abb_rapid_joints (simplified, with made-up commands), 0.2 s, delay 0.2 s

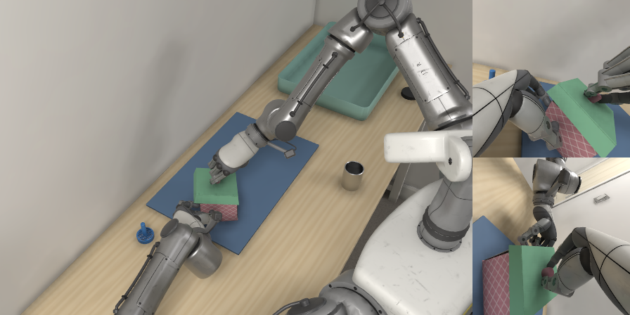R joints 121 42 -127 120 145 16 -63, 595 16 929, 46 20 -86, -11 98 18, 8, tips 16 33 134, 17 65 135, 7 48 67, -11 47 60. L joints 41 58 -51 124 -161 46 -55, 584 75 863, 27 -81 -53, -95 -32 1, 19, tips 16 -25 122, 18 -72 124, 7 -47 79, -11 -44 70. Torso joints 642. Base. Camera -59 542 1850, 52 -47 -71, -68 -74 -1
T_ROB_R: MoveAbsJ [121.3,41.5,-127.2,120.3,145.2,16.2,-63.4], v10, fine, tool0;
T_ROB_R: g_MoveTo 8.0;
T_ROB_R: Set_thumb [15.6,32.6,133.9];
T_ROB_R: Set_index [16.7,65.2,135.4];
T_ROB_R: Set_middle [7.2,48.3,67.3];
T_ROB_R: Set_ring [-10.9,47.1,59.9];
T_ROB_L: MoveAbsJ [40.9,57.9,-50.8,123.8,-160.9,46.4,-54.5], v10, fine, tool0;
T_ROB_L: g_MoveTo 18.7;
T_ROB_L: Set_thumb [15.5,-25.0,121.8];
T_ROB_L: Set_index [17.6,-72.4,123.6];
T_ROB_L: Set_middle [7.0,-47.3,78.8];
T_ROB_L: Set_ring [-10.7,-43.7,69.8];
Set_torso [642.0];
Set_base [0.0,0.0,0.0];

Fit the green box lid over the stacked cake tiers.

T_ROB_R: MoveAbsJ [122.7,40.3,-128.1,120.4,146.3,16.0,-63.1], v30, fine, tool0;
T_ROB_R: g_MoveTo 0.0;
T_ROB_R: Set_thumb [18.6,45.0,130.7];
T_ROB_R: Set_index [19.0,53.8,132.0];
T_ROB_R: Set_middle [7.1,48.4,67.8];
T_ROB_R: Set_ring [-10.9,47.2,60.0];
T_ROB_L: g_MoveTo 16.5;
T_ROB_L: Set_thumb [15.5,-26.3,121.8];
T_ROB_L: Set_index [17.7,-71.6,123.1];
T_ROB_L: Set_middle [7.0,-47.3,76.3];
T_ROB_L: Set_ring [-10.7,-43.7,67.7];
